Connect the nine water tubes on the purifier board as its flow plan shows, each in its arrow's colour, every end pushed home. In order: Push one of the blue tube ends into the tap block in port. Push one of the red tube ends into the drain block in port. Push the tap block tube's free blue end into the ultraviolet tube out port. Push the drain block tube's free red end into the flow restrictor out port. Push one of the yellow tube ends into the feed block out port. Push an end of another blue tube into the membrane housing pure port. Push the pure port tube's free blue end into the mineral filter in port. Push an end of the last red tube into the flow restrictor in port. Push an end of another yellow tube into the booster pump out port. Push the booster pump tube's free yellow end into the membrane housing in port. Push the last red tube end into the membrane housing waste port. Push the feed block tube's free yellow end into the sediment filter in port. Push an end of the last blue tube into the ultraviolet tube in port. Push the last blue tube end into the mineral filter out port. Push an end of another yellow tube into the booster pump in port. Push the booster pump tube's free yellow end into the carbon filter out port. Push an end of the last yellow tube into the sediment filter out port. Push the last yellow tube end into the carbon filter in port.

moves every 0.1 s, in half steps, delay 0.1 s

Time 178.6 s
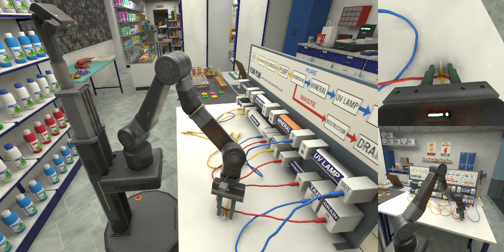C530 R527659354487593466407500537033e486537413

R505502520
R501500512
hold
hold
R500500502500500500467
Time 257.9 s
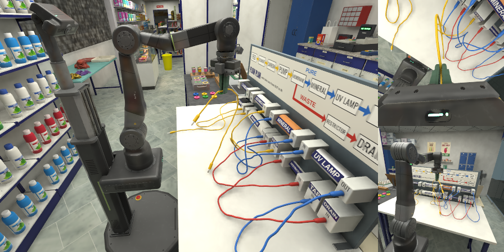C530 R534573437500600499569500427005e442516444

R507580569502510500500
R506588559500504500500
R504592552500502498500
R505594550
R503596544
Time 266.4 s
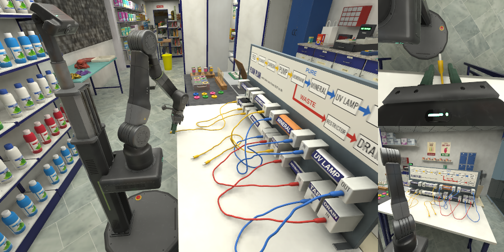C530 R467660501471596494479500598034e447523476

hold
R500498498500500500466
hold
hold
hold
hold
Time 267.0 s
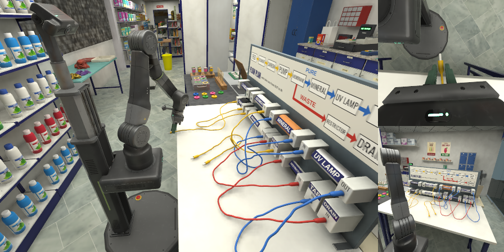C530 R467659501471596494479500598012e447523476

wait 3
R498500498500500500510
R498500498500500500509
hold
hold
R500502498
R500506498
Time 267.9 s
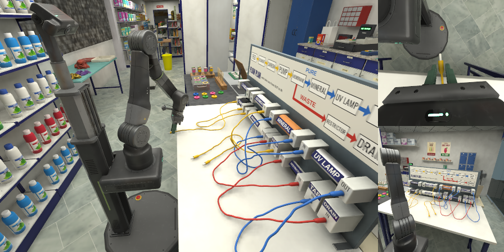C530 R467660501471596494479500598021e448523476

R500508500
hold
hold
R500498498500500500479
hold
hold
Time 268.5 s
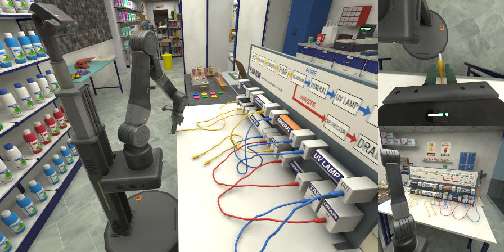C530 R467661501471596493479500598021e448523477

hold
hold
hold
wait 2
R500480500
R504458502500504500500
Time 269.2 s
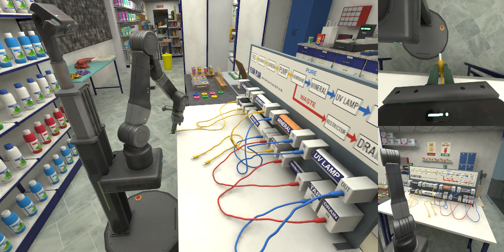C530 R467659501471595493479501598012e447523476

R517438515502518500500
R532428530500532500500
R543426543500544500500
R551430552500550500500
R554432554500552500500
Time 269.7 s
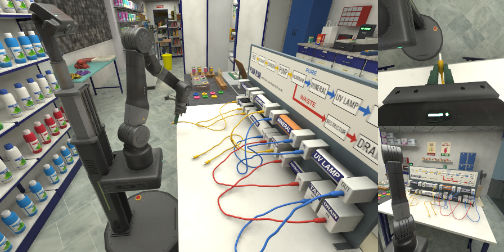C530 R475642509471596502507500600012e443519465

R554434554500554500500
R555434552500554500500
R555434552500554500500
R555434552502554498500
R555434552502554498500
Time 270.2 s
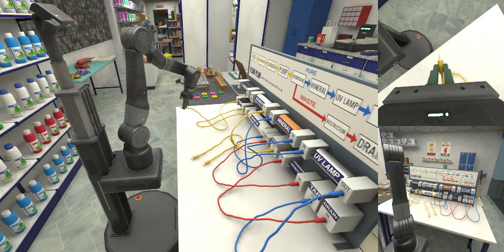C530 R490624524475596516555501583012e444519464

R555438546500554500500
R559446540500554500500
R562458526502556500500
R565472513504556500500
R568484499504556500500
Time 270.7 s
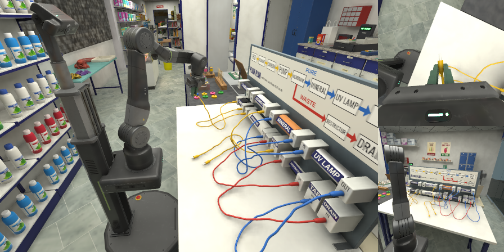C530 R507609535487595527590500544012e447520465

R569492491504558500500
R567496489504558500500
R563496488504558500500
R561496486502558498500
R559496486502558498500
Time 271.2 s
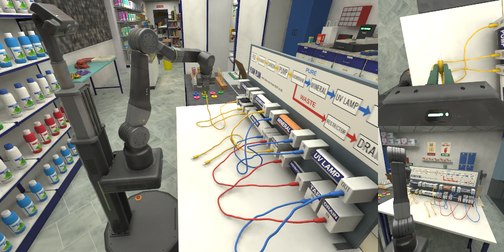C530 R526608533503594533599500490012e451521465

R557496488504558498500
R557496486504558498500
R557496486502556498500
R557498486502556498500
R557496484502558496500
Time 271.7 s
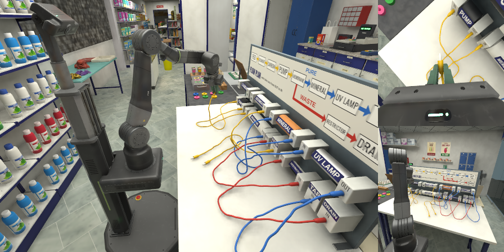C530 R542607530521593529580500439012e455522468

R557496482502558496500
R559496482502556496500
R561496482502556496500
R561496482500556496500
R563496482500552496500
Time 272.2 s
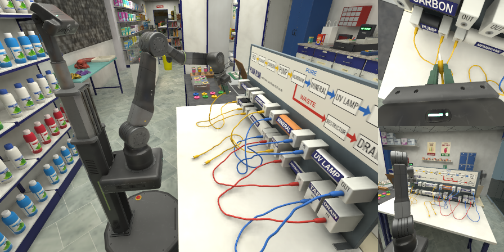C530 R561606525537592512531500405012e463526473

R567504485500544496500
R565514488500532496500
R551516493500516498500
R530512496
R514506497
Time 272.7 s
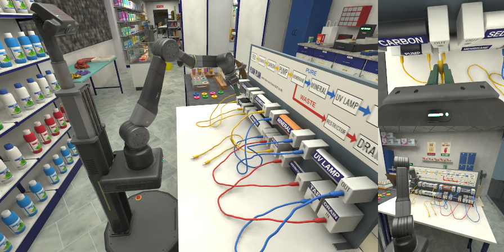C530 R576610523540591502507499400012e473533479

R506502498
hold
hold
R498498498
hold
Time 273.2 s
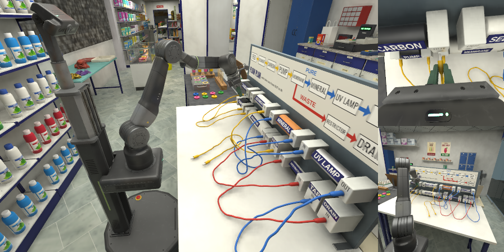C530 R577610523541591503507500400012e474534480

hold
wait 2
R496496498
hold
R496496498
hold
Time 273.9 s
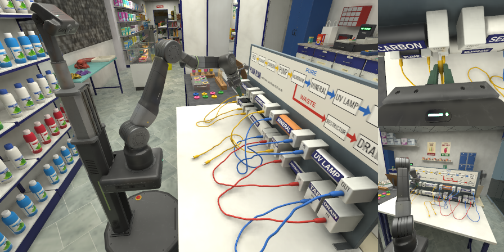C530 R577610523541591503507500400012e474534479

hold
R506498496500502500500
R512498497500504500500
R514498497
R514498497502500502500
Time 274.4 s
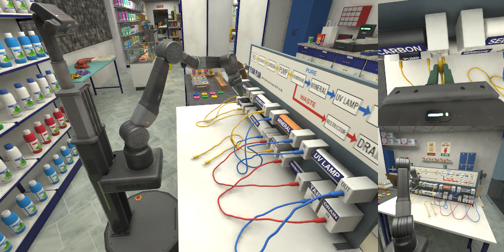C530 R579610523540591502506499400012e476535480

R514498497
R516500497500500502500
R522500500
R524502498500500496500
R524502498500500494500
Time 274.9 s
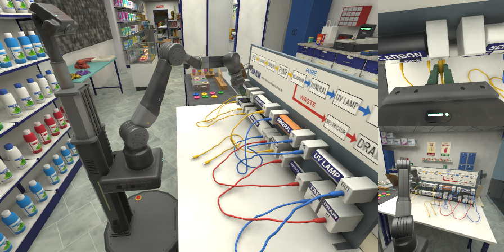C530 R582610523539592502506500400012e479537481

R530504498501500492500
R534504498
R538504499
hold
hold
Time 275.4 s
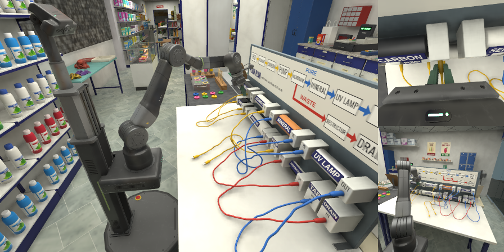C530 R583610523538592502506500400012e481539482

hold
R530504498
R522504498
R514502497
R506502496
R500502496500502494500
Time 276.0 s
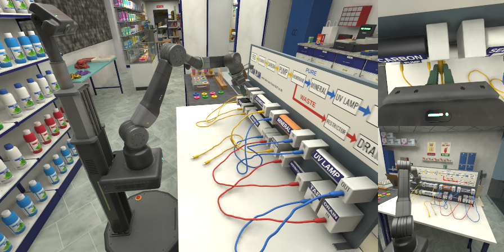C530 R583610523540592503506500400012e480538481

R500500496
R500500494
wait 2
R500500496500502498518
hold
R498500496
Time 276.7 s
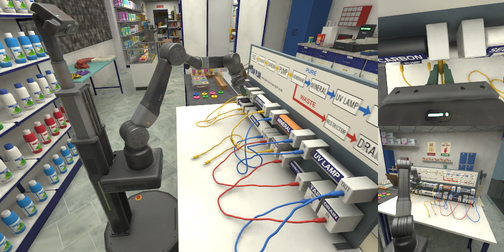C530 R583610523540591502506500400012e479537481

hold
hold
R498498498500500500500
R492486497
R484466497
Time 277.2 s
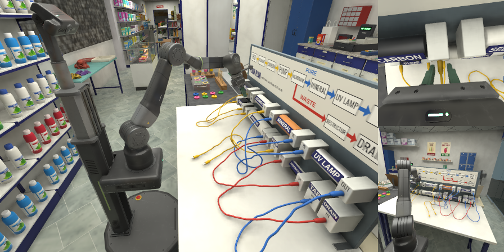C530 R582609523540591502505500400030e478537481

R478452497
R480456497
R486470499
R490482499
R494490498
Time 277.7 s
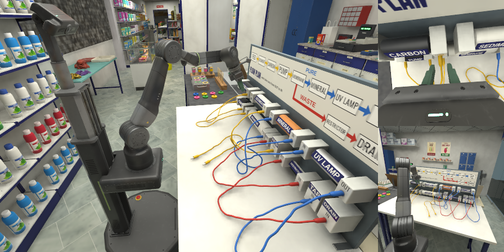C530 R579600523541591502505500400030e474534479

hold
hold
hold
R481502487500508500500
R460508473500516502500
R435512457500526502500
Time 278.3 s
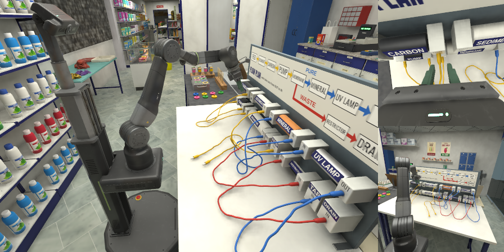C530 R575601520540592500499500400030e471531477

R416518444500538504503
R402524433502546504500
R401528427502552506500
R407528425502556506500
R419528426502560506500
